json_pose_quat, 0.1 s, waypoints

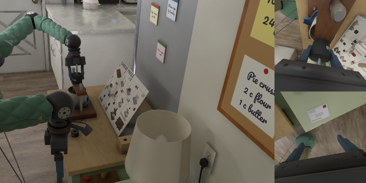R 497 -548 303, 0 0 -100, 0 -100 0, 110. L 536 246 202, 10 -46 -88, 98 21 0, 57. Base. Camera 564 -1275 968, 19 86 -48, 98 -17 9
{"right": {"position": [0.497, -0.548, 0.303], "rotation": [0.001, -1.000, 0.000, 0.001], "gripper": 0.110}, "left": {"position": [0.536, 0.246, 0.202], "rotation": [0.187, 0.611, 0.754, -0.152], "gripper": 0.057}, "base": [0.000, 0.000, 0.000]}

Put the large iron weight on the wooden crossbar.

{"right": {"position": [0.498, -0.548, 0.303]}, "left": {"position": [0.536, 0.246, 0.203], "rotation": [0.190, 0.610, 0.755, -0.149], "gripper": 0.078}, "base": [0.000, 0.000, -0.001]}
